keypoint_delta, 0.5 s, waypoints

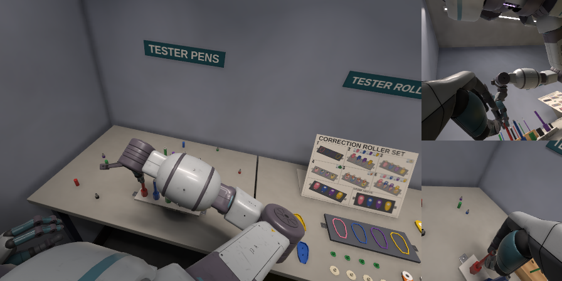R -224 628 568, -1 100 4, -18 -4 98, 0, tips 21 43 153, 24 70 155, 8 56 79. L -418 632 323, 74 26 62, -20 96 -17, 30, tips 22 -33 154, 30 -83 155, 6 -84 154. Base. Camera 1598, 5 60 80, 100 -8 0

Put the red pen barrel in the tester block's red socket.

R500513500500500499500500499t502507498i501494498 L500500500499504500501495501t500500500i500500500m500500500 B500500500
